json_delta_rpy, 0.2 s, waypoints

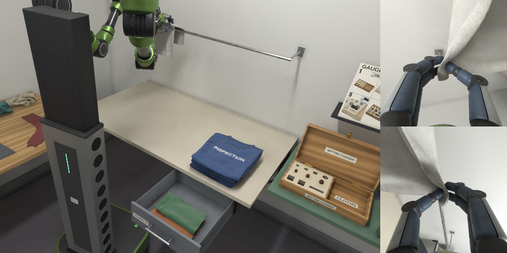R 773 -4 1417, 95 -17 -25, 24 -5 97, 2, tips 0 -8 143, 12 11 146, -12 11 145. L 816 217 1416, 95 -18 -25, -24 5 -97, 1, tips 0 11 143, 12 -7 146, -12 -6 146. Base. Camera -904 -853 1854, 79 30 -53, 41 -91 8

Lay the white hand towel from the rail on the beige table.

{"right": {"position": {"x": -41.2, "y": 3.8, "z": 9.7}, "rotation": {"roll": -1.7, "pitch": -8.0, "yaw": -0.4}, "grip": 0.00, "thumb": {"thumb_x": 0.0, "thumb_y": 11.1, "thumb_z": -5.4}, "index": {"index_x": 0.0, "index_y": -11.2, "index_z": -5.1}, "middle": {"middle_x": 0.0, "middle_y": -9.6, "middle_z": -3.9}}, "left": {"position": {"x": -41.1, "y": 4.8, "z": 10.0}, "rotation": {"roll": -1.3, "pitch": -7.9, "yaw": -0.4}, "grip": 0.00, "thumb": {"thumb_x": 0.0, "thumb_y": -10.1, "thumb_z": -4.4}, "index": {"index_x": 0.0, "index_y": 9.4, "index_z": -5.1}, "middle": {"middle_x": 0.0, "middle_y": 10.6, "middle_z": -5.1}}}
